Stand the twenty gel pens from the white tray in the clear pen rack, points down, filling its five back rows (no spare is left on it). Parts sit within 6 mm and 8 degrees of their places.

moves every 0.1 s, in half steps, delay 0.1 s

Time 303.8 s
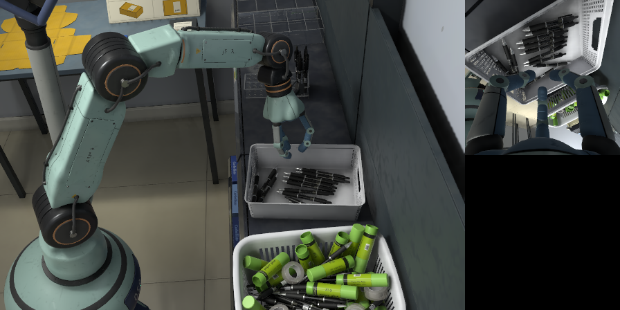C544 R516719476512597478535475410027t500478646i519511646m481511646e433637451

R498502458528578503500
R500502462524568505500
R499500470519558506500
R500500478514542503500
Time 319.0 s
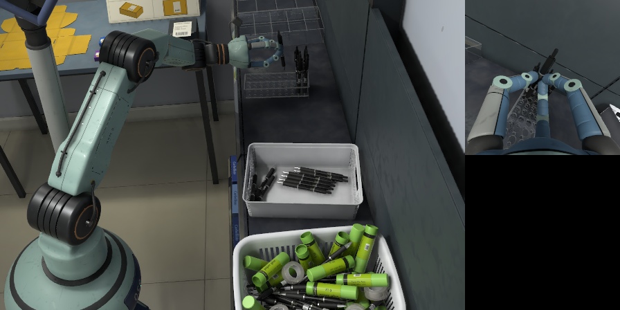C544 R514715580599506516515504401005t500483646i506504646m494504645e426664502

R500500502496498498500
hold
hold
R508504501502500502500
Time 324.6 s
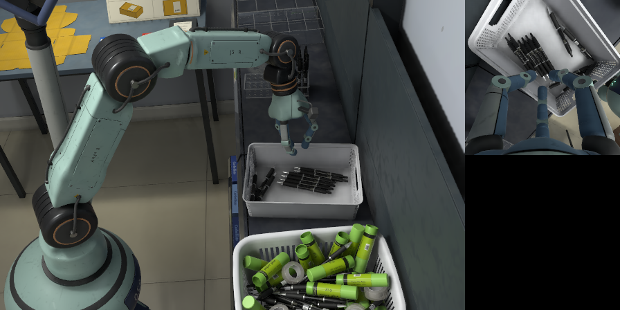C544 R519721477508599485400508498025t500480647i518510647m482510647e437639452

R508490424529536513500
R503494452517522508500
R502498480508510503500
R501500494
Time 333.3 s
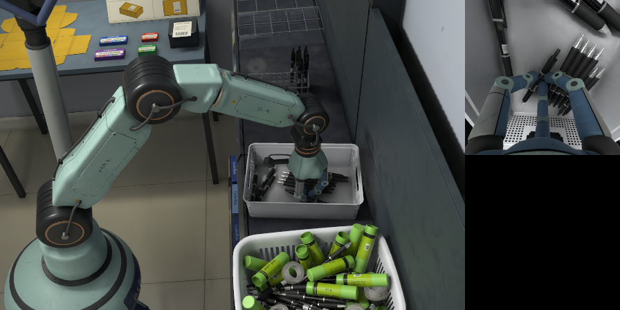C544 R525748467500600500550500587009t500482647i509506647m492506647e449648448

Rt500504498i497498498m503498498
Rt500508497i494496496m506496496
Rt500511496i491494493m509494493
hold
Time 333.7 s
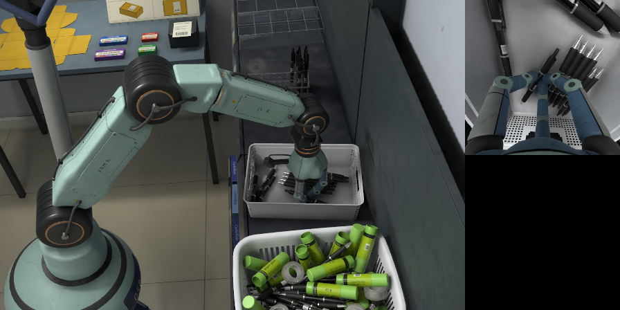C544 R525748467500600500550500587006t500483647i507505647m494505646e449648448

hold
hold
hold
R500496500
R500484500
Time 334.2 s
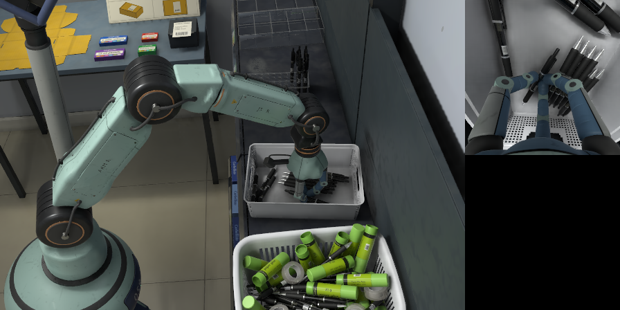C544 R524748467500600500550500587005t500484647i507506647m495505646e449648448

R502460500
R502436500
R500416500
R500412500
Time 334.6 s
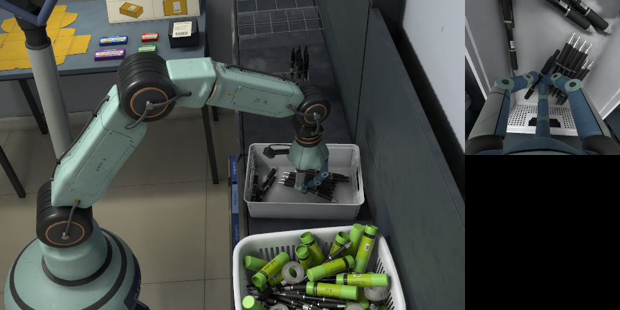C544 R525735467500600500550500587005t500484647i507506646m495504645e445644447

R500430500
R500456500
R502478500
hold
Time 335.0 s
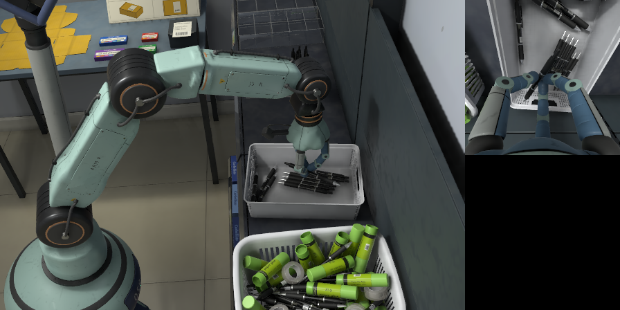C544 R525724467500600500550500587005t500484647i507506646m495505645e443642446

R500500500
hold
R500500502500498500500
R499500510494490497500
R498498522488478495500
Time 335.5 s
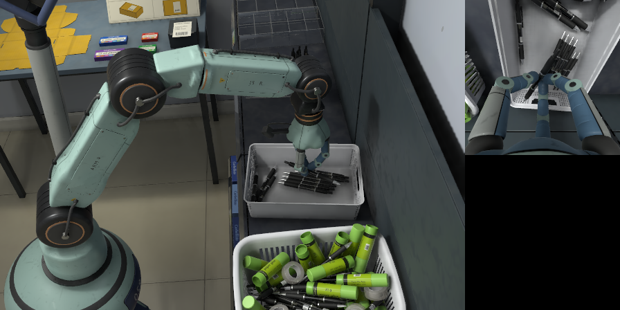C544 R525724468500600499549501587005t500484647i507506646m495505645e443642447

R494494542477458492500
R491492561467438486500
R490490577458424483500
R487488585452416483500
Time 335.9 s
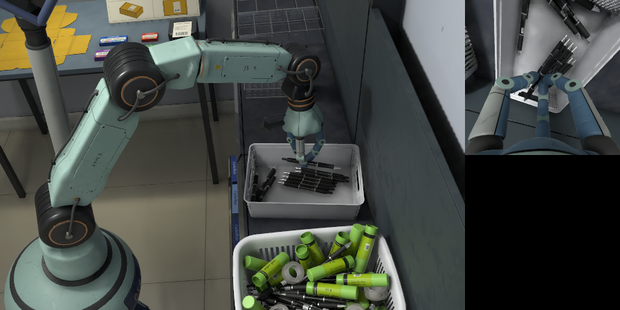C544 R524723477511598482515516597005t500484647i507506646m495505645e439642455

R488488591448410482500
R488488591445410484500
R489490589443412484500
R487492589441414484500
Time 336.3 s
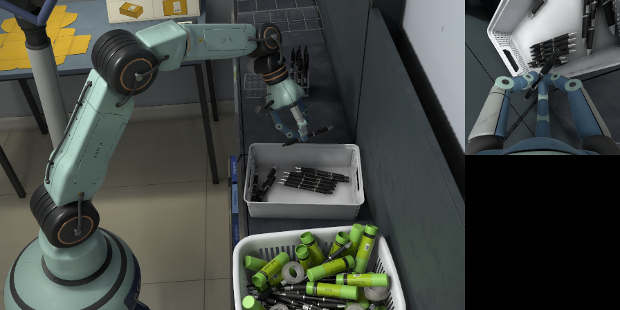C544 R522719496542583462459554573005t500484647i507506646m495505645e433642466

R487492589439418484500
R489492589440418482500
R489494589438420481500
R489496589434422481500
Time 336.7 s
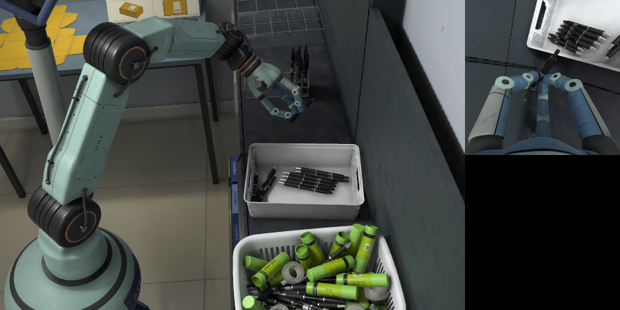C544 R521717516574558467441580507005t500484647i507506646m495505645e428643475

R488498593432422477500
R488498593434424475500
R488498595433426473500
R490500597431428469500
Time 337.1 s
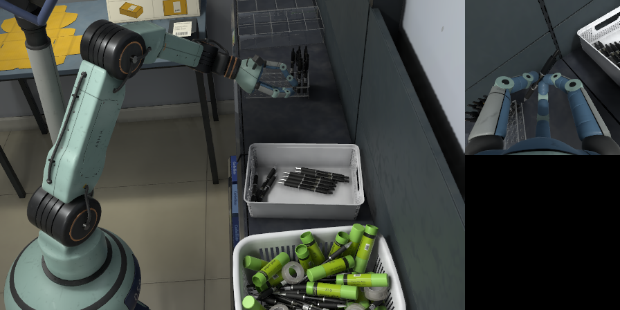C544 R519716537594533493470573438005t500484647i507506646m495505645e426645480

R489502599431430465500
R490502597436434463500
R490504591442440462500
R492506578449450464500
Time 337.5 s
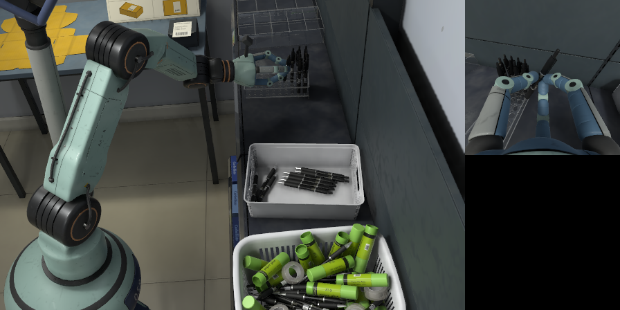C544 R517715560595514530524532408005t500484647i507506646m495505645e428649485

R496504554465464472500
R499502532480478482500
R501500514491488491500
hold
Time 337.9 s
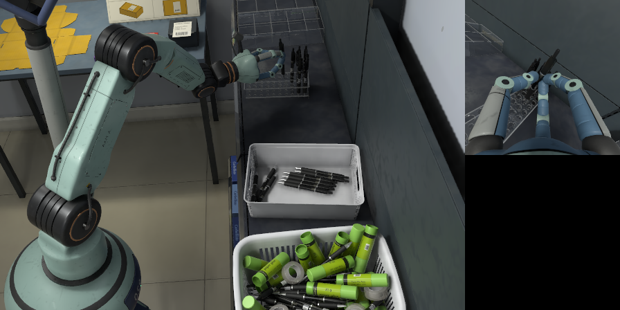C544 R515716571587507548548503413005t500484647i507506646m495505645e431651486

hold
hold
R502500500
R506500503
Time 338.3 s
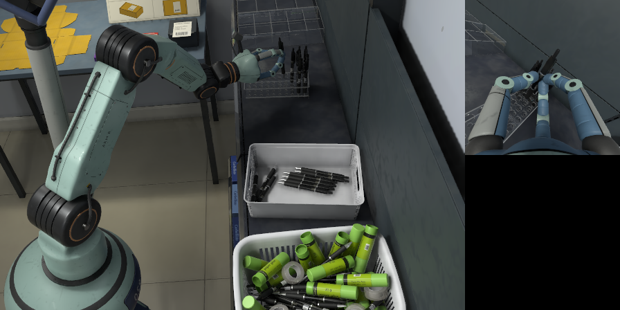C544 R515716571587507549549503413005t500484647i507506646m495505645e431651486

R512502505
R519508510
R526512517502500500500
R526516517
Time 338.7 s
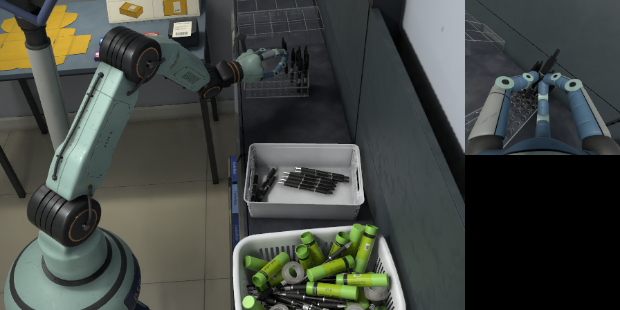C544 R519717574587506549549504413005t500484647i507506646m495505645e433654488

R519522510
R512526505
R506528503
R504528502498500502500
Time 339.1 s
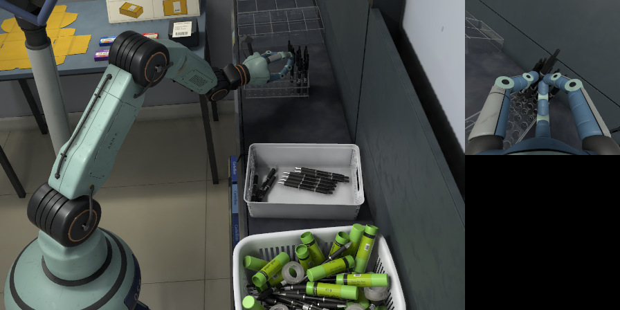C544 R522723575587506549549504413005t500484647i507506646m495505645e436659491

R504522502497500506500
R504516502495500508500
R504516502495500508500
R504514502497500506500
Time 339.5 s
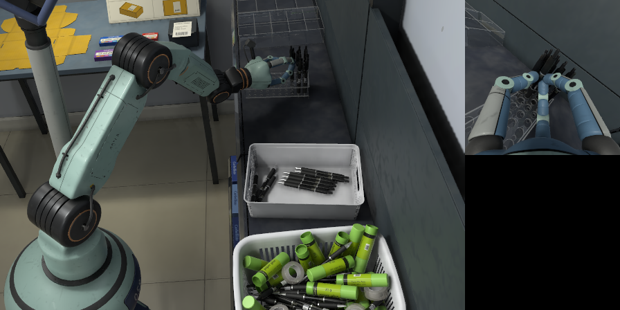C544 R523727576586512549549504413005t500484647i507506646m495504645e436660491

R502512500498500504500
R500508500
hold
hold
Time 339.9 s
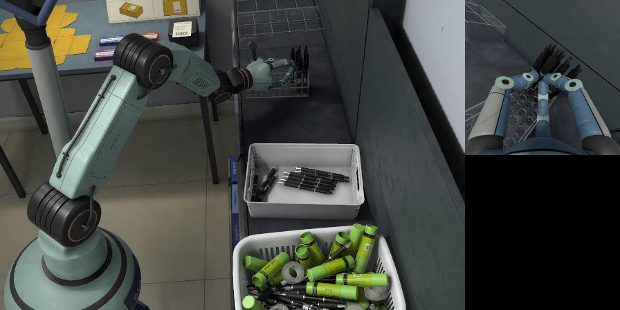C544 R523729576586514549549504413005t500484647i507506646m495504645e437661491

R500500500t500508496
Rt500505497i496496496m503497497
Rt500500499i504501499m494502500
Rt500497500i509504500m489505501
Rt500497500i510504501m488505502
Rt500497500m490504502
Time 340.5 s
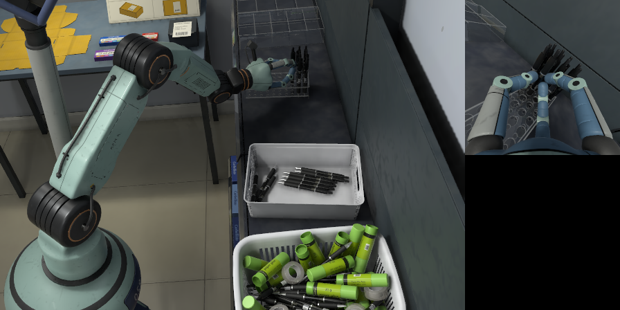C544 R523729576586514549549504413017t500482647i513508646m487508646e437661491

Rm496502501
hold
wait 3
R500498500
hold
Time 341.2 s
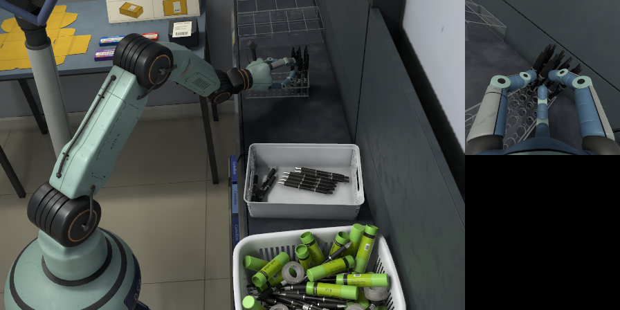C544 R523729576586514549549504413024t500480647i517510647m483510647e437661491

hold
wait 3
R496500498
R490500495
R481496488502502502500
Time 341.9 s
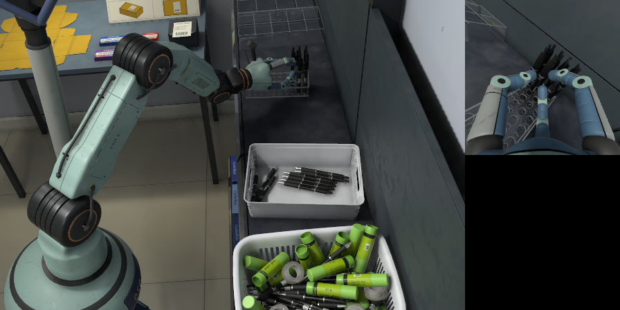C544 R522729575586514549549504413024t500480647i517510647m483510647e436660491

R474494481508504505500
R471492469519510512500
R474492459532520521500
R481490452551530532500
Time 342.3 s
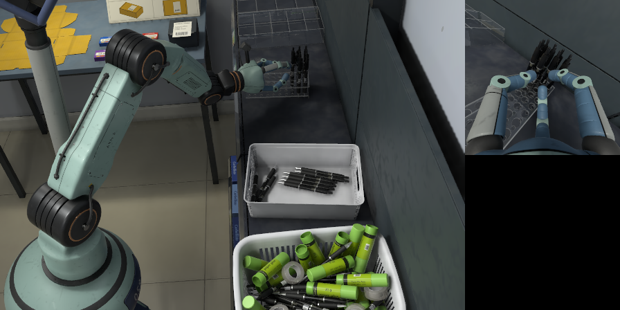C544 R517727569589515544541520411024t500480647i517510647m483510647e433655489

R489492449568538539500
R498492445578546540500
R502492442586552539500
R504494444589554536500
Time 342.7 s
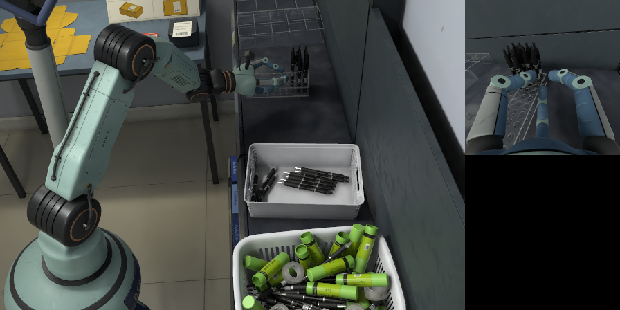C544 R515726556594521525501574433024t500480647i517510647m483510647e429651486

R504494444587554531500
R504492444588556527500
R504492444588560523500
R504492446588562519500
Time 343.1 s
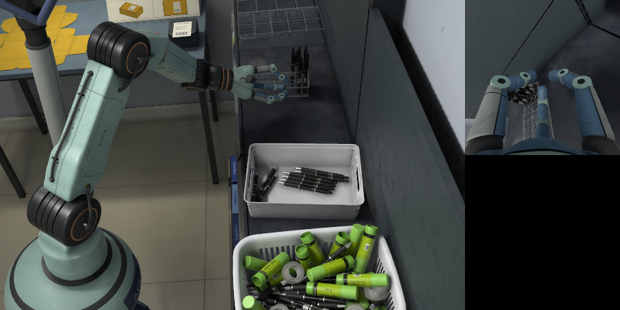C544 R516725543595531503469595499024t500480647i517510647m483510647e427648484

R504494446589564515500
R506494446587566511500
R506494446586568509500
R506494446582570505500
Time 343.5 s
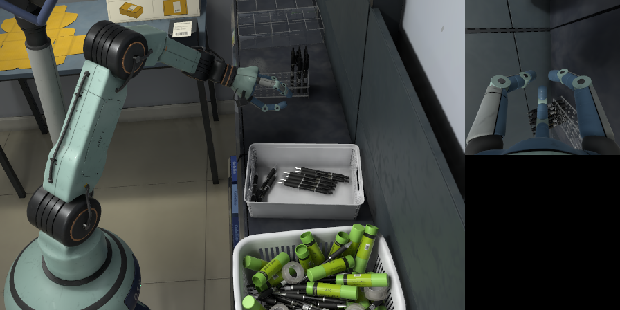C544 R516724531588544483480568570024t500480647i517510647m483510647e427645481

R506494446580572502500
R505492448578574500500
R503492448579576498500
R505494448575578496500
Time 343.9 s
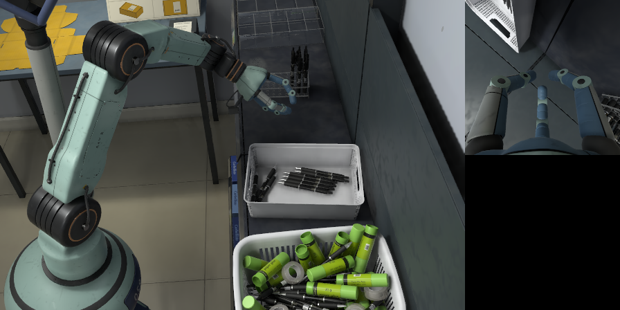C544 R516723519574559468528516595024t500480647i517510647m483510647e428643476

R506494446571580495500
R506494446567584493500
R505494448565586493500
R505494448563588493500
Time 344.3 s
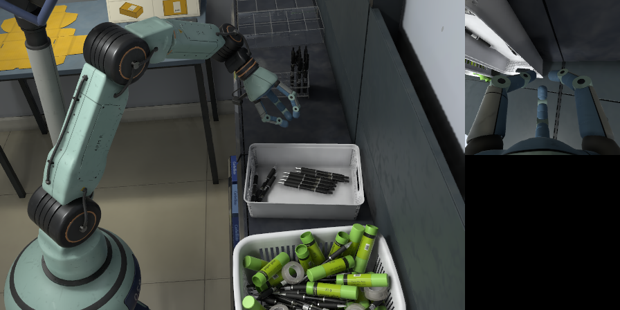C544 R517722508555574462578470556024t500480647i517510647m483510647e430642471

R506494446559588492500
R506494446555590494500
R506494446553594494500
R506494446551596495500
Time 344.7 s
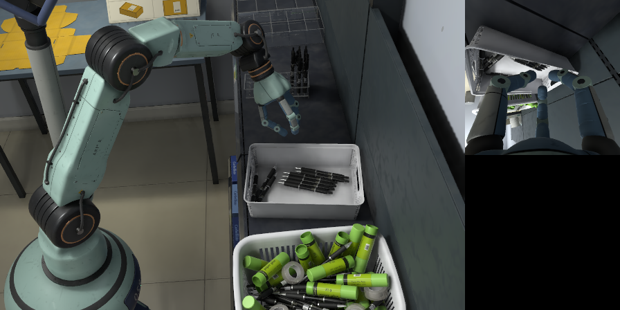C544 R517721496534587466588457479024t500480647i517510647m483510647e433640464

R506494446547596497500
R504496446542600498500
R504496446540600500500
R504496446538600502500
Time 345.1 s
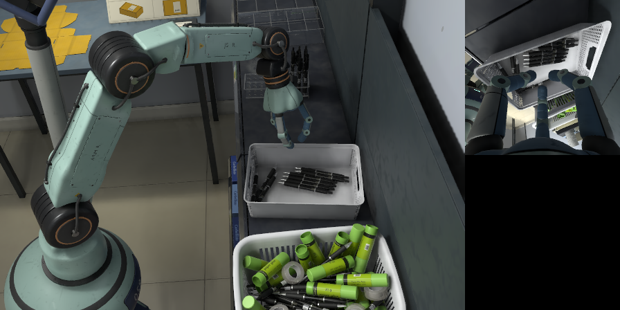C544 R517721485515597479545474415024t500480647i517510647m483510647e435640456

R504496446534598504500
R505496454528588505500
R504496462523574507500
R503496472517554506500
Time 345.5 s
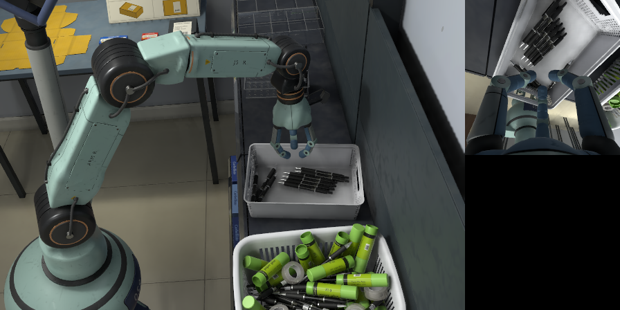C544 R518720476502600496482496402024t500480647i517510647m483510647e437639449

R502498482510534503500
R499500492504516502500
hold
hold
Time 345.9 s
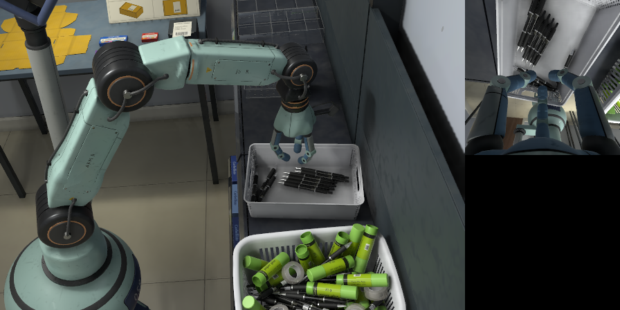C544 R518719473500600500466500406024t500480647i517510647m483510647e437639447

hold
R504504502500496502500t500488500i510506500m490506500
R506510505502490504500t500477500i520512500m479512500
R509520507503482508500t500477500i520512500m479512500
R513526509505476511500
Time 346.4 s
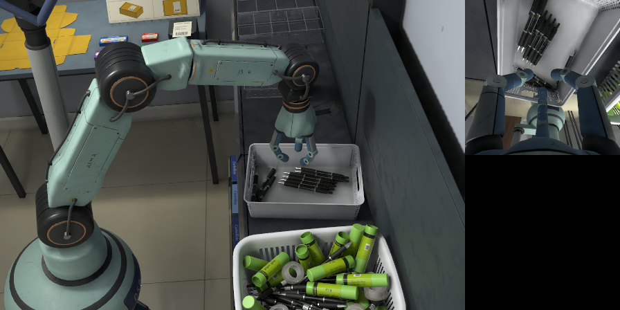C544 R518721474497600501472500404052t500465647i529517647m471517647e440641448

R515532510507472513500
R517534510507470513500
R517534512509470513500
R517534512511470513500
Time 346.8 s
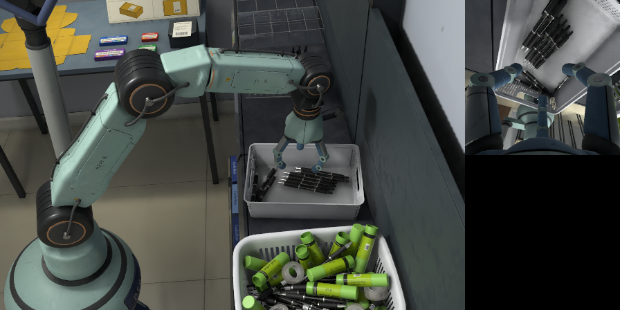C544 R522728477488599504492503400074t500455647i538523647m461523647e449648450

R515534510511472511500
R513534509509476509500
R507530507508482505500
R504528504504490502500
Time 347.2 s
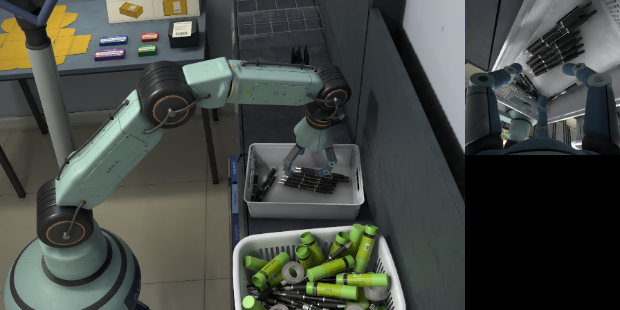C544 R524735479478597508512511401074t500455647i539523647m461523647e457656451

R502524500502496500500
R502520500
R500516500
R500512500
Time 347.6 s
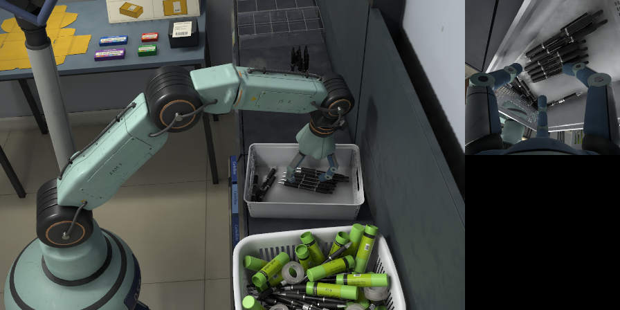C544 R525740479478597509515512402074t500455647i539523647m461523647e458657451

R500510500
R500508500
R500506500
R500504500
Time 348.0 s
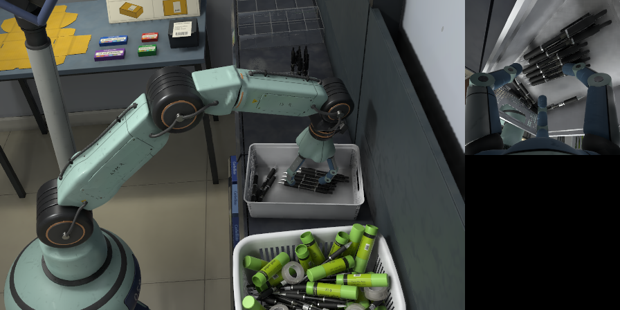C544 R525742479478597509515512402074t500455647i539523647m461523647e458657452

R498502498
R496502496
R489500489
R484500480
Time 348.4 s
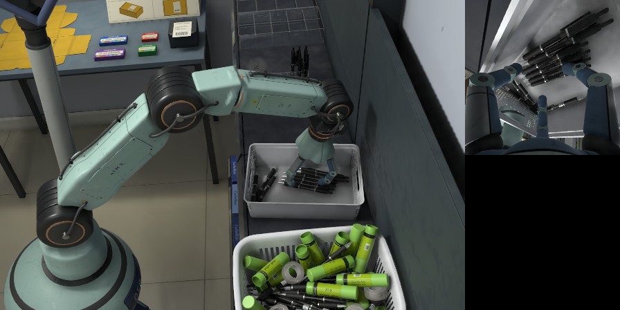C544 R524742479478597509515512402074t500455647i539523647m461523647e457656451

R478500476
R477498473
R477500473
R477500471
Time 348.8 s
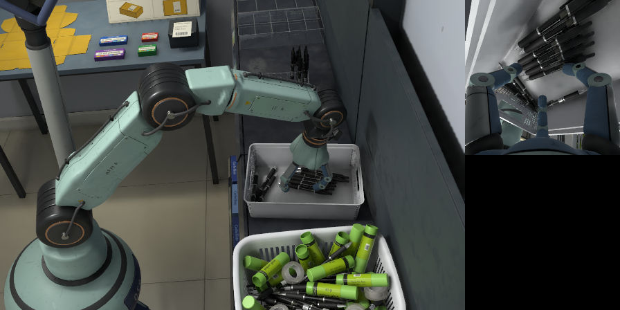C544 R519742473478597509515512402074t500455647i539523647m461523647e453652448

R477500471
R477498473
R484494482
R491488491
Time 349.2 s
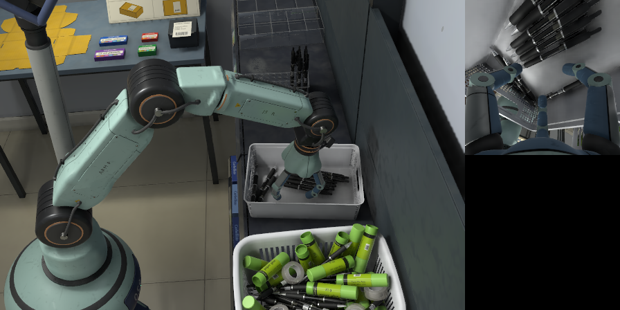C544 R514742467478597509515512402074t500455647i539523647m461523647e450648445

R496484498
R500482500
hold
hold
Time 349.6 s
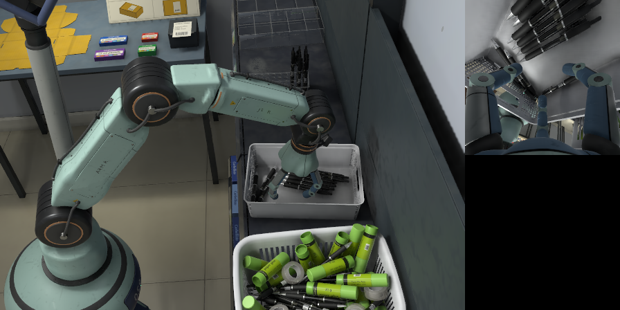C544 R514739467478597509515512402074t500455647i539523647m461523647e448646445

R500500500
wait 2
R500498500
R500492500
R500478500
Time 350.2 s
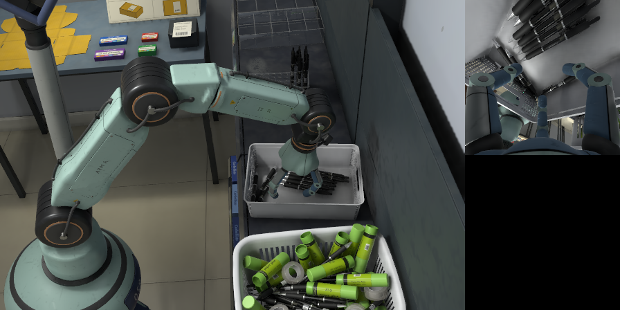C544 R514738467478597509515512402074t500455647i539523647m461523647e448646445

R504464500498500498500
R510450505495500491500
R515442510494498485500
R519442512492498479500
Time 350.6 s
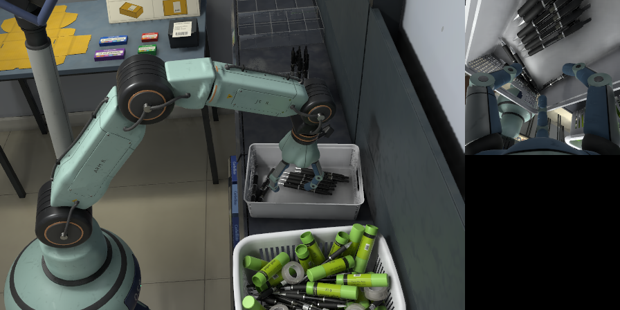C544 R515730467482598506515509402074t500455647i539523647m461523647e444643445

R523450512492498477500
R521462510494498479500
R515476510496498483500
R508490505497500490500
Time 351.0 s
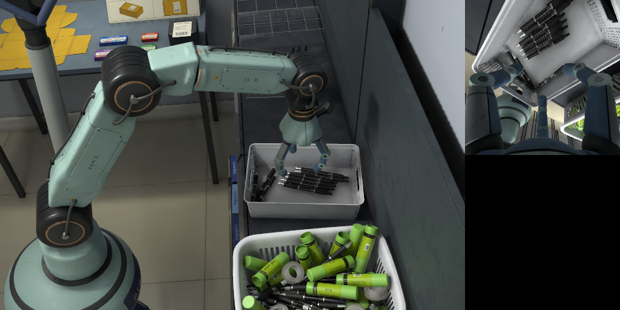C544 R520720470497600501517502402074t500455647i539523647m461523647e439640446

hold
hold
R492510503496498500500
R479522508490496499500
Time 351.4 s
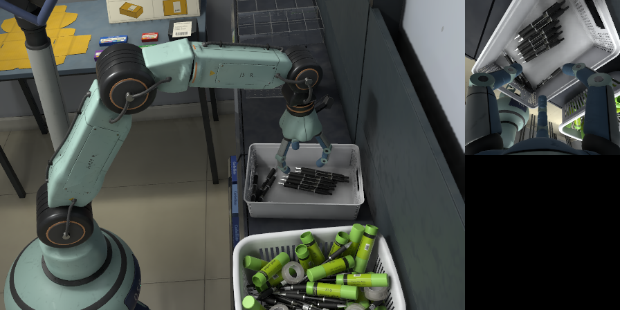C544 R521719470501600500517500402074t500455647i539523647m461523647e438639447

R462538516484492498500
R448550521478490496500
R441558524479486494500
R441562524479484494500
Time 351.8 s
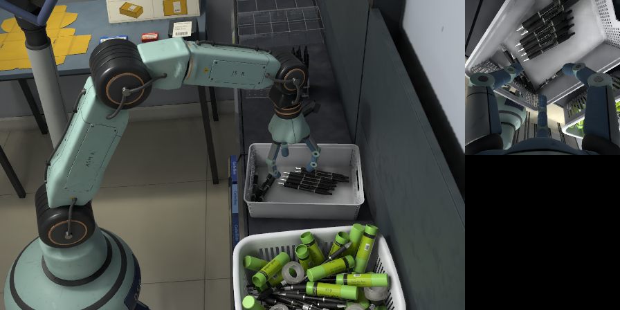C544 R512729473503599487523486404074t500455647i539523647m461523647e434637450

R454562517484486496500
R471554511490490497500
R485542504496494500500
R496530502
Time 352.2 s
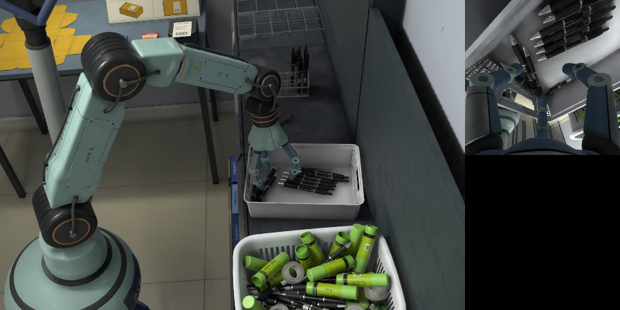C544 R503741476508597477531476408074t500455647i539523647m461523647e433637454

R506518497
R515508494
R521502488
R528502485
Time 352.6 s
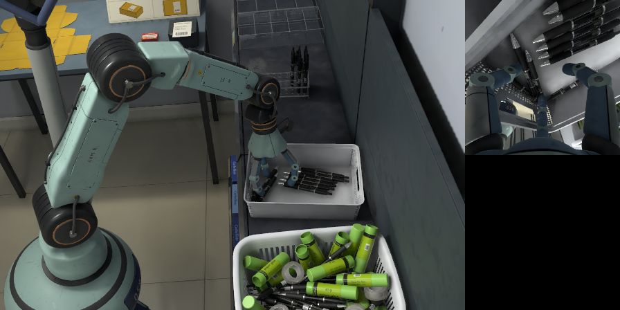C544 R505744475508597477532476408074t500455647i539523647m461523647e436639454

R530500485
R532500485
R532500483
R530500483
